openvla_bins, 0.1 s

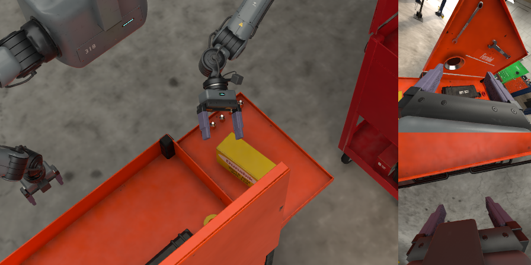R -486 184 2105, 5 47 88, -76 59 -28, 94. L 65 6 1806, 13 97 -22, -87 1 -49, 94. Camera 2987, -5 -47 -88

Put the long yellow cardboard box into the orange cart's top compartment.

128 128 128 128 128 128 255 136 133 141 145 119 122 255
